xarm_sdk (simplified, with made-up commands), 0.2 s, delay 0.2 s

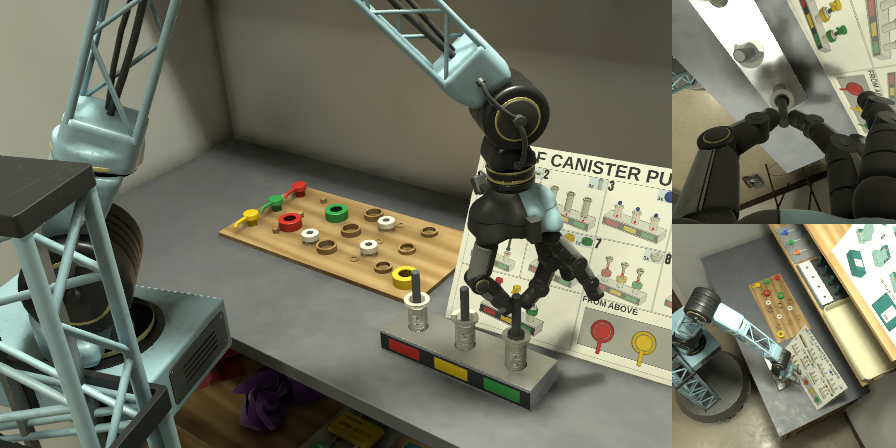R 315 -494 1004, 2 -5 -100, 61 -79 5, 7, tips 0 -17 175, 30 95 176, 0 14 177, -30 101 174. Camera -602 -660 1637, 80 37 -48, 37 -92 -10
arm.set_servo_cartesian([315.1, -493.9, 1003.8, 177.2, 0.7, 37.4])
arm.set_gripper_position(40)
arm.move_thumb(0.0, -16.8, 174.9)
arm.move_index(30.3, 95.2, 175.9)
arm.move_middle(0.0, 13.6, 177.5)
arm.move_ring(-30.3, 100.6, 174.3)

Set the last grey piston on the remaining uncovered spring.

arm.set_servo_cartesian([315.4, -493.4, 988.3, 177.2, 0.8, 37.4])
arm.set_gripper_position(0)
arm.move_thumb(0.0, -5.1, 170.0)
arm.move_index(30.3, 94.9, 176.0)
arm.move_middle(0.0, -4.7, 169.1)
arm.move_ring(-30.3, 100.2, 174.5)
